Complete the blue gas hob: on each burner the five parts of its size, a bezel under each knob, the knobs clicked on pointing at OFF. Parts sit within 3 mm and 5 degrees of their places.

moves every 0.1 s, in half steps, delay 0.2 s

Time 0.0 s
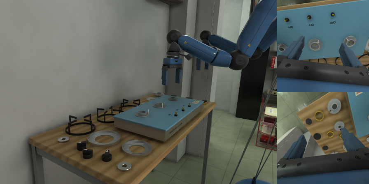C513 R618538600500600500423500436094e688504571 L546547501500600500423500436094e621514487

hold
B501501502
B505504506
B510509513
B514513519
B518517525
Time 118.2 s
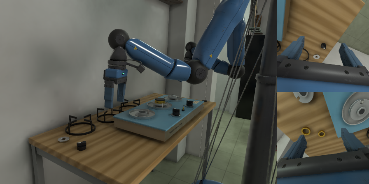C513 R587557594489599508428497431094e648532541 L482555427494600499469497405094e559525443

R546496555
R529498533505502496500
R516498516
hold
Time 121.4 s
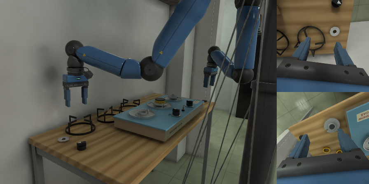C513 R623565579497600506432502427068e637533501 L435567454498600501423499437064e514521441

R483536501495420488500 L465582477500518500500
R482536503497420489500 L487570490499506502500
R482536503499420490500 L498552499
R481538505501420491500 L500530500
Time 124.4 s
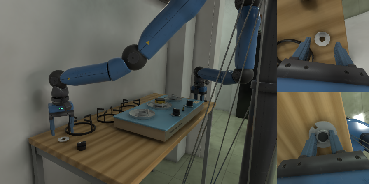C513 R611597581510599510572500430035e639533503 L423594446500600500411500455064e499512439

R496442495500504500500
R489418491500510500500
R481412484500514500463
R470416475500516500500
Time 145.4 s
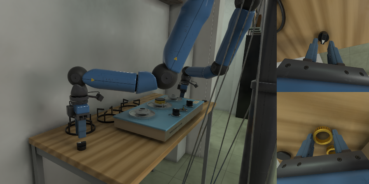C513 R587600615487599503476500403050e623528540 L448589430500600500551500414029e527528433

R499484497
R496466491500498500500
R485442475500492500500
R474422454500486500500 L500500500
R462410435500478500500
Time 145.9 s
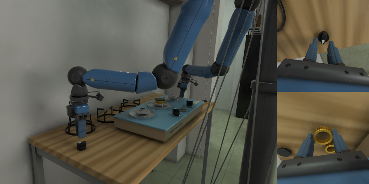C513 R586595613487599503478500403050e624528538 L448589430500600500551500414029e527528433

R451410418499472502500
R443420404497466501500
R438436396498462499500
R433456389498460499500
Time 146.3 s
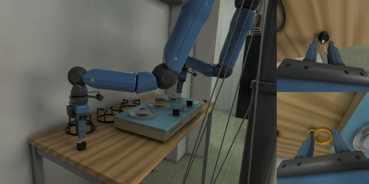C513 R577576598486599502495501400050e624531530 L448589430500600500551500414029e527528433

R429474384497458501500
R429484381499454502500
R430490379499452502500
R430492379497452501500
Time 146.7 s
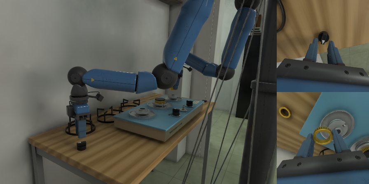C513 R562567573487599497526501403050e624532522 L448589430500600500551500414029e527528433

R430492379497452501500
R427494380497452501500
R427496380499454502500
R428496378499454502500
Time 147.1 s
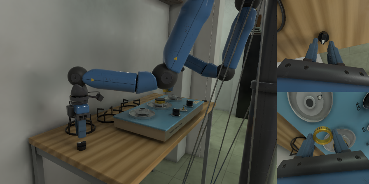C513 R547566547489599492559500419050e621532517 L448589430500600500551500414029e527528433

R430498379498454499500
R430500379498458499500
R428500378499460502500
R428504378499462502500
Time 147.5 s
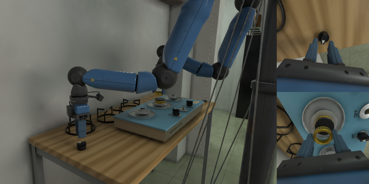C513 R531565521493599489583500444050e612531514 L448589430500600500551500414029e527528433

R430506382497466501500
R436508392497472501500
R444506406499478502500
R461504433499486502500
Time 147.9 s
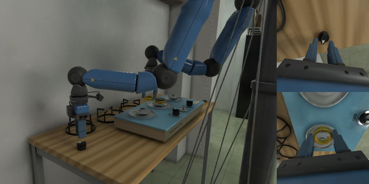C513 R516567495496599487595500468050e598526508 L448589430500600500551500414029e527528433

R475502460
R490502482499498502500
R499500495500498500500
hold
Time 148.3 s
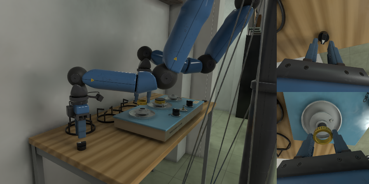C513 R508568482497599487597500476050e589521502 L448589430500600500551500414029e527528433

hold
R501510505 L500508500500502500500
R504522514 L501518498500506500500
R505528515 L501524498500508500500
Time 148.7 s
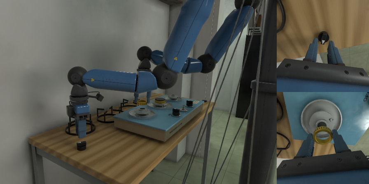C513 R508568482497599487597500477050e589520502 L448589430500600500551500414029e527528433

R506526510 L501526498500508500500
R501520505 L500522500500506500500
R499516502 L500520500
R500512500 L500520500
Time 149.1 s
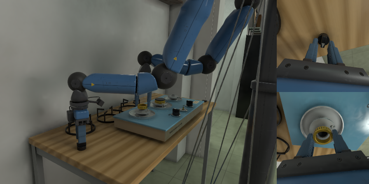C513 R509574485497599487597500477050e590521503 L448594430500600500546500411029e527528433

R500508500 L500516500
L503508499
R500500500
L500500500
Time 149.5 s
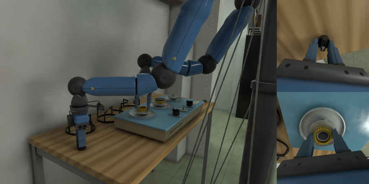C513 R509577485497599487597500476050e590521503 L448598430500600500545500411029e526528433

R501500498500500500512 L500500500500502500472
hold
L500500500500500500500
hold
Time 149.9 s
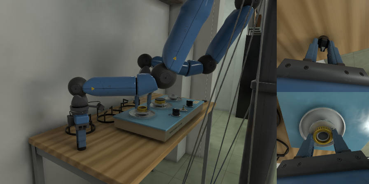C513 R509577485497599487597500476050e590521503 L448598430500600500545500410029e527528433

hold
hold
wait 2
R501486503 L503486502
R501470505500500500496 L512470507
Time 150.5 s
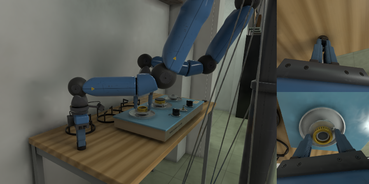C513 R509577485497599487597500476062e590521503 L448598430500600500545500411011e527528433

R510460518500504500500 L535458523500504500500
R519460539500508500500 L558452539500510500500
R534472571500518500500 L581448555500516500500
R547486597501528498500 L597448567500522500500
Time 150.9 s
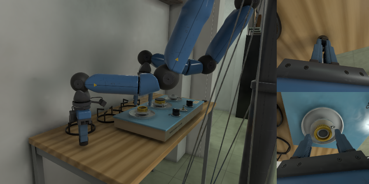C513 R510571487497599487597500475062e591522504 L451593432500600500544500410011e531529433

R554494613503536499500 L605448569501526498500
R554496620504542498500 L605448569501528498500
R554498620504548498500 L604450568501532498500
R554500620504552498500 L602450567501532498500
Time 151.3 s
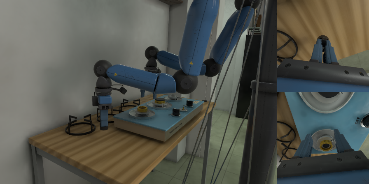C513 R519567507494599488590500457058e600527511 L471581446499600500529500404011e550533435

R556502621505556496500 L601450569502534501500
R556502621503558495500 L603452570502536504500
R556504621503558495500 L606464572503536502500
R556506621503560495500 L610480574503534499500
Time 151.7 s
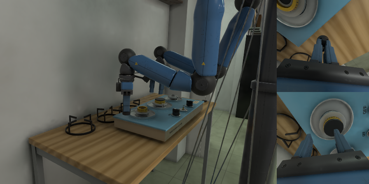C513 R531567534492599493566500425058e610530517 L493570461498600500505500400011e565533431

R555508623503562495500 L608492576503534499500
R555510623503560495500 L608498576502534497500
R555510623503560495500 L611502575502534497500
R556510621501558494500 L613504576502532497500
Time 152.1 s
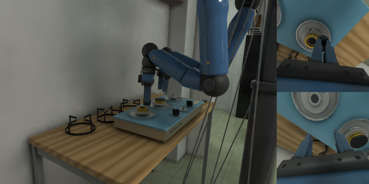C513 R544568560494600497526499404058e614530522 L517565477497600502479501402011e570532421

R554516620500556496500 L613506576502528497500
R552526619500552496500 L611508575499524497500
R551540614500548496500 L599514568498520496500
R547554605502542497500 L583520556498516496500
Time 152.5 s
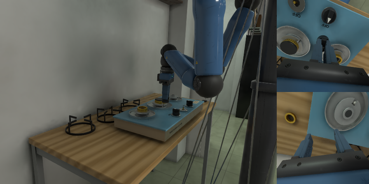C513 R556571587497600500482499402058e613528532 L541565494498600503456502410011e563532419

R537568582502534497500 L558518539497512498500
R525572556501526498500 L537512524
R514556531501516498500 L517506510
R507536516501508498500
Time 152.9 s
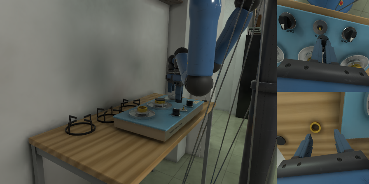C513 R566583609500600500452499412058e612524543 L559569506499600500445500416011e558534429

R500516507502504501500
hold
R500500500
hold
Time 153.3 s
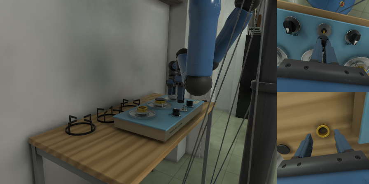C513 R569591614500600500445500417058e611522547 L561570507500600500445500416011e558534430

R500502500 L503500499
R500504500 L510506494
R498508499 L516514489
R498510499 L516520489500502500500
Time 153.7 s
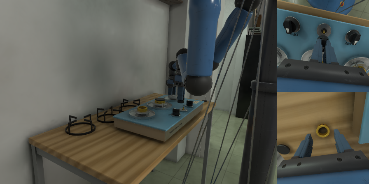C513 R569592614500600500445500417058e611522547 L561570507500600500445500416011e558534430

R500512500 L514524492
R500516500 L508522495
R499516502 L504520498
R499516502 L500518500
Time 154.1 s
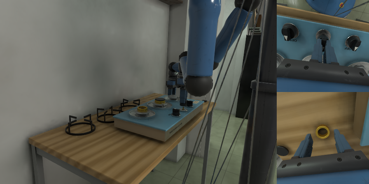C513 R569594614500600500445500417058e611522547 L565574505500600500444500417011e558533427

R500514500 L500518500
R500512500 L500520500
R500510500 L500516500
R500512500 L500518500
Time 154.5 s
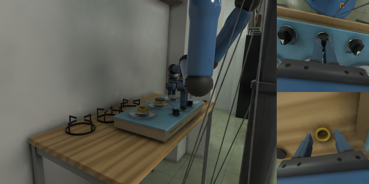C513 R568598614500600500445500417058e610521548 L565578505500600500444500417011e558533426

R500516500500500500473 L500524500
L502524501
hold
L500518500
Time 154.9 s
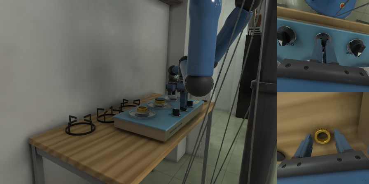C513 R568600614500600500445500417058e610520549 L565579505500600500444500417011e558533426

R501502503 L500510500
L500502500
L502494501
L502492501
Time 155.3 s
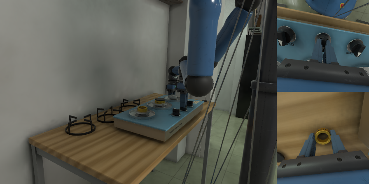C513 R568601614500600500445500417040e610521549 L565579505500600500444500417011e558533426

hold
hold
L502496501
L502498501500500500513
hold
